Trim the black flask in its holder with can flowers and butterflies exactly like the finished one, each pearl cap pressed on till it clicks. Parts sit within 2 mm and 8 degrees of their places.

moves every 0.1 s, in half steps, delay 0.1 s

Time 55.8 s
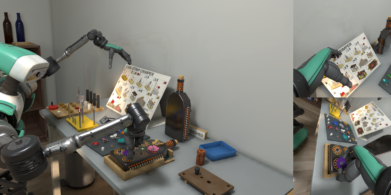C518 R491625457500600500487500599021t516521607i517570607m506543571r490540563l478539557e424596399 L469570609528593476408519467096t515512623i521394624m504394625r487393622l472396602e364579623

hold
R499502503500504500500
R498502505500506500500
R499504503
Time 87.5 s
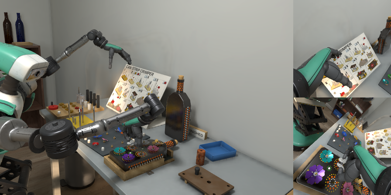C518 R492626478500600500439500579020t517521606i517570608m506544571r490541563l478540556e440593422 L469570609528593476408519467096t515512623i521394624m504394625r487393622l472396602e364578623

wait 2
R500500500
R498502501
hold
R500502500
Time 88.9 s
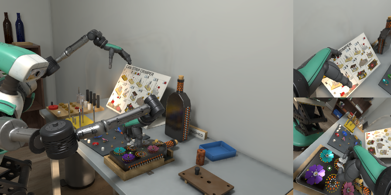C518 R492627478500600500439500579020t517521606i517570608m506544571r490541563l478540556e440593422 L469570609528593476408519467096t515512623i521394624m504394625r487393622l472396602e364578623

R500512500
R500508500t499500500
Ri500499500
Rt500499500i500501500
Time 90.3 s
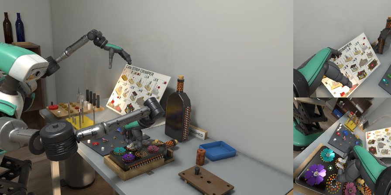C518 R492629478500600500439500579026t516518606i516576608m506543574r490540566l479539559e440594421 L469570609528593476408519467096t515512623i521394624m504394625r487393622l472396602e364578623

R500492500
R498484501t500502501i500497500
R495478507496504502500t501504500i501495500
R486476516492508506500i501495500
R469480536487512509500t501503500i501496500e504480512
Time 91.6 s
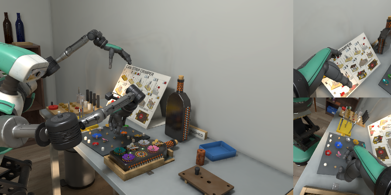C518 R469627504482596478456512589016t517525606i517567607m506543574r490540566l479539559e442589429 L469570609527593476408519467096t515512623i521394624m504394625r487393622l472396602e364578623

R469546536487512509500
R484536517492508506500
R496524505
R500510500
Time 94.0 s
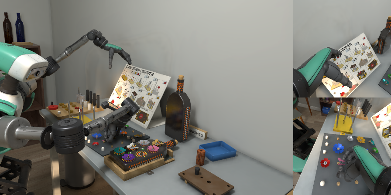C518 R462641512470592474464514592010t517528606i518563607m506544573r490540565l478539558e444596432 L469570609528593476408519467096t515512623i521394624m504394625r487393622l472396602e364578623

Rt500501500m500500498r500501498
hold
Rt500501500i500499500
hold
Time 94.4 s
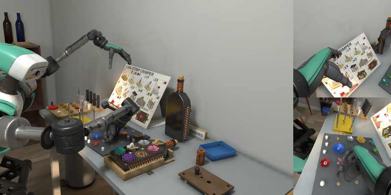C518 R462641512470592474464514592009t517529606i518562607m506544570r490541563l479539557e444596432 L469570609528593476408519467096t515512623i521394624m504394625r487393622l472396602e364578623

hold
Rt500501500i500499500
hold
hold
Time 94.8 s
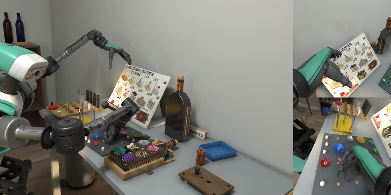C518 R462641512470592474464514592007t517530606i518561607m506543570r490541563l479539557e444596432 L469570609528593476408519467096t515512623i521394624m504394625r487393622l472396602e364578623

Rt500501500i500499500
hold
Ri500499500
hold
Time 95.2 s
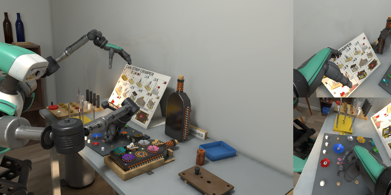C518 R462641512470592474464514592006t517531606i518561607m506543570r490541563l479539557e444596432 L469570609528593476408519467096t515512623i521394624m504394625r487393622l472396602e364578623

Ri500499500
Rt500501500
Ri500499500
hold
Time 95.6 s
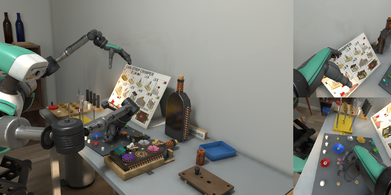C518 R462641512470592474464514592005t517532606i518560607m506543570r490541563l479539557e444596432 L469570609528593476408519467096t515512623i521394624m504394625r487393622l472396602e364578623

Ri500499500
Ri500499500
Rt500499500i500501500m500500501r500500501
Rt500495500i499506500m500500502r500500502l500500502
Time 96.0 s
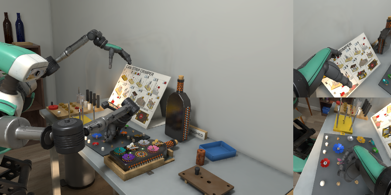C518 R462641512470592474464514592004t517532606i518559607m506543570r490541563l479539557e444596432 L469570609528593476408519467096t515512623i521394624m504394625r487393622l472396602e364578623

Rt500493501i499509500r500499503
Rm500500502r500500502
Rt500497500m500500502r500500502l500500501
R500498500m500500502r499500502
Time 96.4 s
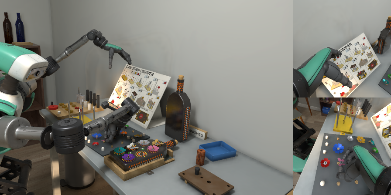C518 R462641512470592474464514592015t517525607i517568607m506543573r490540565l479539559e444595432 L469570609528593476408519467096t515512623i521394624m504394625r487393622l472396602e364578623

R500492500i500501500
R500484500e500488500
R498474501e498482501
R497470499r500500499
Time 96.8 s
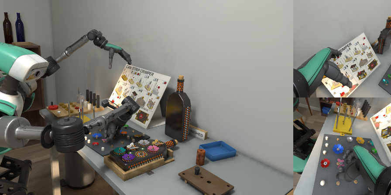C518 R462639512470592474464514592016t517525606i517569607m506543574r490540567l479539559e444594432 L469570609528593476408519467096t515512623i521394624m504394625r487393622l472396602e364578623

R499474498
R499490498
hold
hold
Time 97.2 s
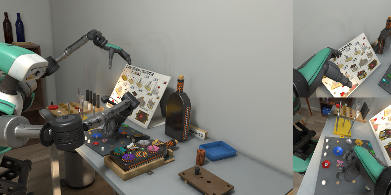C518 R462635512470592474464514592016t517525606i517569607m506543574r490540566l479539559e444592433 L469570609528593476408519467096t515512623i521394624m504394625r487393622l472396602e364578623

R498498501
hold
hold
hold
R500502500509488495500t500505500i500495500
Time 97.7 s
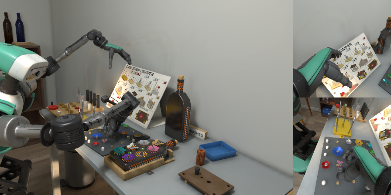C518 R462635512470592474464514592016t517525606i517569607m506543574r490540566l479539559e444592433 L469570609528593476408519467096t515512623i521394624m504394625r487393622l472396602e364578623

R497504499515478490500
R497506499519474488500i500495500
R497506499518474486500i500495500
R497506499518474486500t500501500i500495500
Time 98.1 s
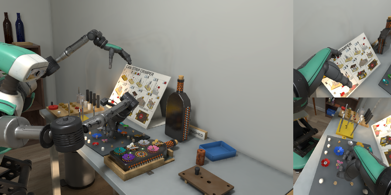C518 R462636512479595479453509588010t517529606i518564608m506543574r490540566l479539559e443594431 L469570609528593476408519467096t515512623i521394624m504394625r487393622l472396602e364578623

R497506499519472488500t500502500i500495500
R497506499519472488500t500503500i500495500
R497506499519474488500t500504500i500495500e498504488
R496506497518474486500t500504500i500495500
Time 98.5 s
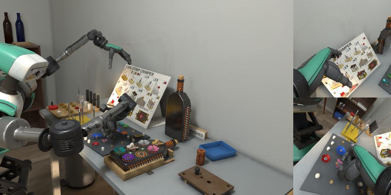C518 R462638513491599490437503578004t517532606i518559608m506543574r490540566l479539559e443596429 L469570609528593476408519467096t515512623i521394624m504394625r487393622l472396602e364578623

R499508498516476487500i501495500
R498508501510484493500t500503500i500495500
R497514499t500503500
R499512498t500503500i500498499
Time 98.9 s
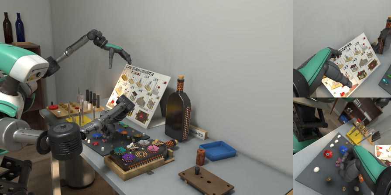C518 R462640513500600500425500567000t517536606i519553608m506543574r490540566l479539559e443598427 L469570609528593476408519467096t515512623i521394624m504394625r487393622l472396602e364579623

R502508499t500504500
R503504501t500504500
R503504501t500505500
R508502503t501505497i501494497
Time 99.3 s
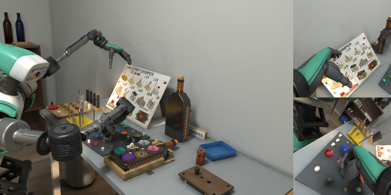C518 R462641513500600500425500566000t517540607i519551608m506543574r490540566l479539559e443598427 L469570609528593476408519467096t515512623i521394624m504394625r487393622l472396602e364579623

R514502504t503517488i504483488m500500497r500500497l500500498
R516502505t505526478i506475478l501500497
R515502503t506528475i507474475m500500497r500500497
R513502502m500500497r500500497l501501497
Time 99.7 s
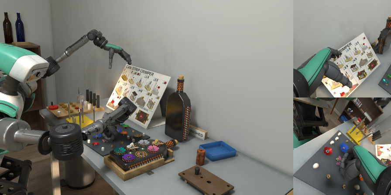C518 R465642514500600500425500566000t517541606i519550607m507543572r490540564l479539558e443599429 L469570609528593476408519467096t515512623i521394624m504394625r487393622l472396602e364579623

R511500503t505526477i506476477m500500497
Rt504522482i505479482m500500497r500500497l500500498
R503498501t503518487i504483487m500500497r500501497l500500498
R502494499t503515490i503486490m500500497
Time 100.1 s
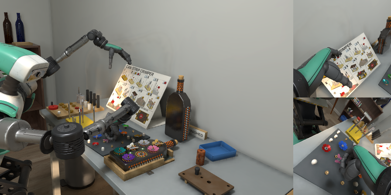C518 R467642514500600500425500566000t517542606i519551608m507543568r490540561l479540555e444599431 L469570609528593476408519467096t515512623i521394624m504394625r487393622l472396602e364579623

R500490500
R499484503t502508494i502494494m500500501r500500501l500500501
R501482502t500494499i499508499m500500502r500498503l501499503
R501484502t500484501i498518500m500500507r500500506l501499505
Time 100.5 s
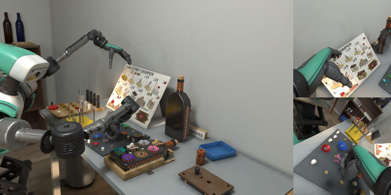C518 R467640514500600500425500566000t517541606i519551607m507543566r490541559l478540553e444598431 L469570609528593476408519467096t515512623i521394624m504394625r487393622l472396602e364579623

R500488500t500484502i498518501r500500505e498488501
R500492500t500488502m499500505l500500503
Rt499495500r500500502
Rt500498499m500500502l500500501
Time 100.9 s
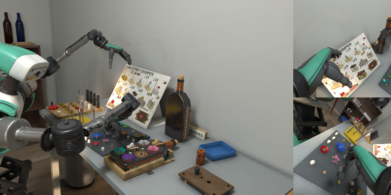C518 R467637515500600500425500566016t517526607i517569607m506543573r490540565l479539558e444596432 L469570609528593476408519467096t515512623i521394624m504394625r487393622l472396602e364578623

hold
hold
R497498499
hold
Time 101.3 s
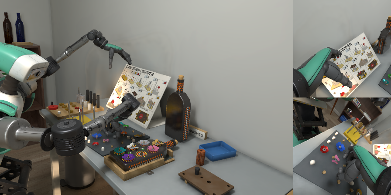C518 R467638515500600500425500566018t517524606i517570607m506543575r490540566l479539559e444596432 L469570609527593476408519467096t515512623i521394624m504394625r487393622l472396602e364578623

R499498498501502502500
R496500497495510507500
R493500495490518512500
R490500494487520514500
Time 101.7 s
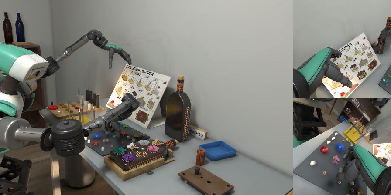C518 R467637514498600498427500569018t517524606i517570607m506543575r490540566l479539559e444597431 L469570609528593476408519467096t515512623i521394624m504394625r487393622l472396602e364578623

R489500492487522514500
R490500494489518513500
R493500495491514509500
R495500498494510505500
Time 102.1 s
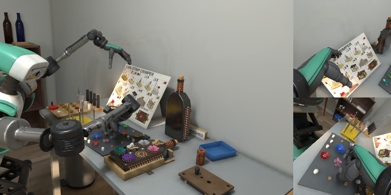C518 R464638513487599491438500579018t517524606i517570607m506543575r490540566l479539559e443596431 L469570609528593476408519467096t515512623i521394624m504394625r487393622l472396602e364578623

R497500499497506504500
hold
hold
R498506501
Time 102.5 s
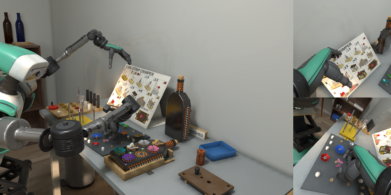C518 R464638512484598489442500582018t517524606i517570607m506543575r490540566l479539559e443597430 L469570609528593476408519467096t515512623i521394624m504394625r487393622l472396602e364578623

R498514501
R499516498
R499514498
R500510500
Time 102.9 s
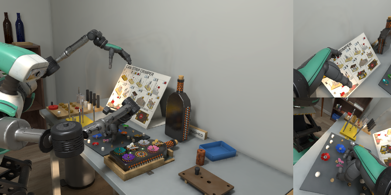C518 R464640512484598489442500582018t517524606i517570607m506543575r490540566l479539559e443598430 L469570609528593476408519467096t515512623i521394624m504394625r487393622l472396602e364578623

R500508500
hold
hold
Rt500503500i500498500
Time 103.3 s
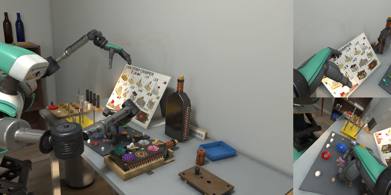C518 R464642512484598489442500582018t517524606i517570607m506543575r490540566l479539559e444599430 L469570609528593476408519467096t515512623i521394624m504394625r487393622l472396602e364578623

Rt500505500i500495500
hold
Ri500496500
Ri500495500
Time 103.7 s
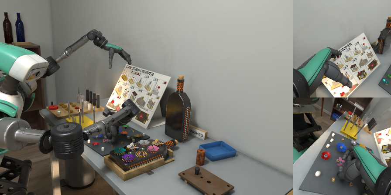C518 R464642512484598489442500582012t517528606i517566607m506543575r490540566l479539559e443599430 L469570609528593476408519467096t515512623i521394624m504394625r487393622l472396602e364578623

Rt500497500i500499500
Rt500498499m500500498r500500498l500500499
Rt500501499i500498499m500500497l500500498
Rt500502500r500501498
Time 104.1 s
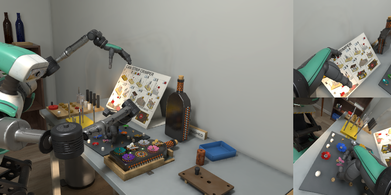C518 R464642512484598489442500582012t517526606i518564608m506543573r490540565l478539559e443598430 L469570609528593476408519467096t515512623i521394624m504394625r487393622l472396602e364578623

Rt500501501i500498501m500500502r500500502l501500501
Ri500499500m500500502r500500502
Rt500501500m500501500r499500500l501500500
R500492500t500502499i500498499m500500498r500500498
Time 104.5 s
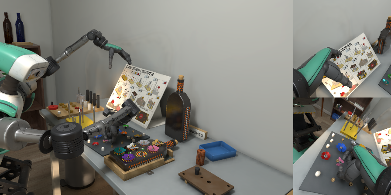C518 R464642512484598489442500582010t517528607i518563608m507543574r490540566l479539559e443598430 L469570609528593476408519467096t515512623i521394624m504394625r487393622l472396602e364578623

R500482500m500500498r500500497l500501498e500486500
R497468499m500500498
R499460498500504500500
R501462497500516500500
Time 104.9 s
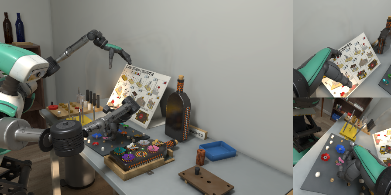C518 R463637512484598489442500582010t517529606i518563608m507544571r490540563l479540557e444596430 L469570609527593476408519467096t515512623i521394624m504394625r487393622l472396602e364579623

R503472494500530500500
R505480493500536500500
R505484493500538500500
R505486493500538500500e483488464
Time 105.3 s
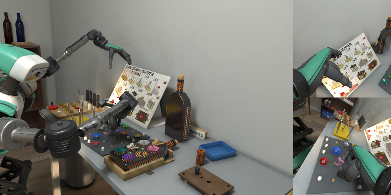C518 R464632511482598492461500592010t517529606i518563608m507544571r490540563l479540557e442594425 L469570609528593476408519467096t515512623i521394624m504394625r487393622l472396602e364579623

R506486490500538500500e480486463
R507486487502538499500e480492463
R509486486502538499500e479492464
R510490485500538500500
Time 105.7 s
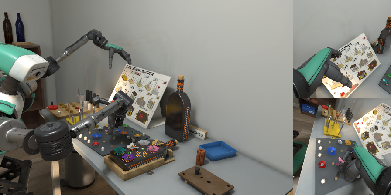C518 R466629509481598498488500599010t517529606i518563608m507544571r490540563l479540557e438592417 L469570609528593476408519467096t515512623i521394624m504394625r487393622l472396602e364578623

R510486485499538498500
R510492484500538500500
R511490483500538500500
R513490482500538500500
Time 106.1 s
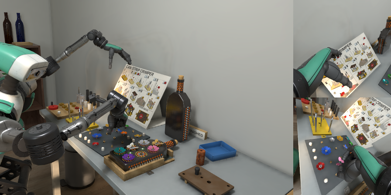C518 R468627506481598503517500599010t517529606i518563608m507544571r490540563l479540557e433591410 L469570609527593476408519467096t515512623i521394624m504394625r487393622l472396602e364578623

R513490482499536498500
R513490482499536498500
R513490482500538500500e478488475
R515492481500538500500
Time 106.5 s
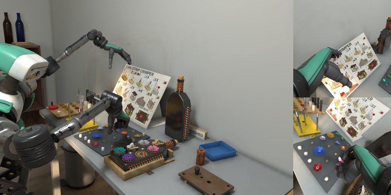C518 R471625503483598508543500590010t517529606i518563608m507544571r490540563l479540557e429590405 L469570609528593476408519467096t515512623i521394624m504394625r487393622l472396602e364578623

R514492479500538500500
R514494479500538500500
R514494479499538498500
R517494480499538498500
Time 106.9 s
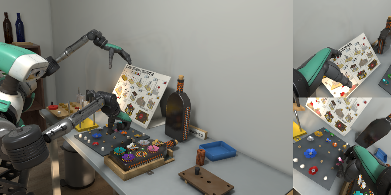C518 R475624499486598513566500575010t517529606i518563608m507544571r490540563l479540557e425589401 L469570609528593476408519467096t515512623i521394624m504394625r487393622l472396602e364578623

R517494480500538500500
R514496479500538500500
R514496479500538500500
R515496481500538500500
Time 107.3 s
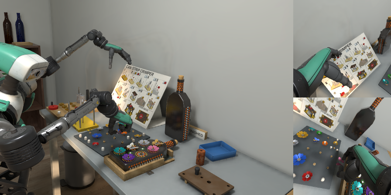C518 R478623494490598516585500553010t517529606i518563608m507544571r490540563l479540557e423589399 L469570609528593476408519467096t515512623i521394624m504394625r487393622l472396602e364578623

R516496478500538500500
R514498479499538498500e496488502
R515498481497538499500
R515496481498538501500
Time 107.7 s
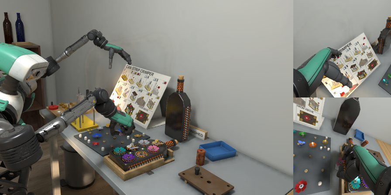C518 R482622490495598518596500528010t517529606i518563608m507544571r490540563l479540557e422588398 L469570609527593476408519467096t515512623i521394624m504394625r487393622l472396602e364578623

R513498482500538500500
R513498482500538500500
R513500482500538500500
R511500483500538500500
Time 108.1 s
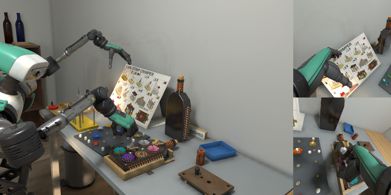C518 R485622486500598518600500500010t517529606i518563608m507544571r490540563l479540557e423586400 L469570609528593476408519467096t515512623i521394624m504394625r487393622l472396602e364578623

R512500485500538500500
R512500485498538501500e513482520
R510500485498538501500
R509500486499538498500
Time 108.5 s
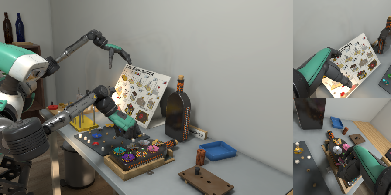C518 R488622482505598517596500472010t517529606i518563608m507544571r490540563l479540557e425584403 L469570609528593476408519467096t515512623i521394624m504394625r487393622l472396602e364578623

R510502488500538500500
R510502488500538500500
R508502489498536501500
R507502492498536501500
